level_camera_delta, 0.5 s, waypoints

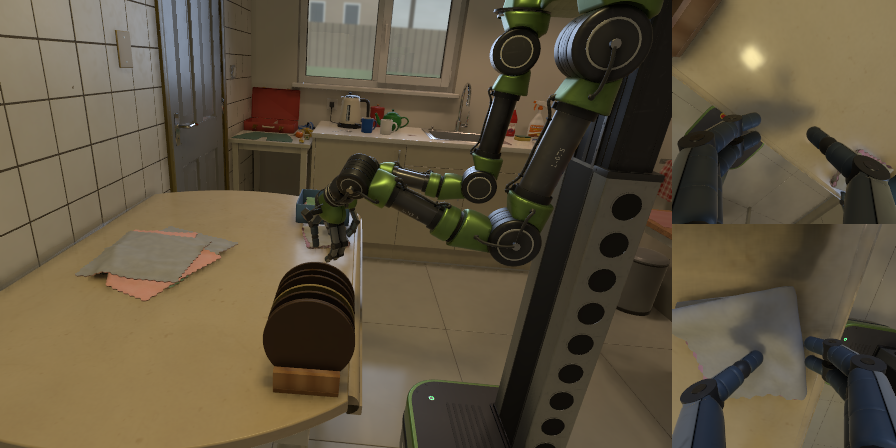R 47 534 1305, -5 100 -1, 98 5 18, 45, tips 0 -32 145, 12 30 146, -12 30 146. L -2 435 940, -9 99 11, -61 -14 78, 50, tips 0 34 145, 12 -33 146, -12 -33 147. Base. Camera 1342, 2 36 93, 100 -6 0

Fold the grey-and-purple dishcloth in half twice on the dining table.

R500512500500500500499t500500500i500501500m500500500 L500500499500500500501t500500500i500500500m500500500 B500500500
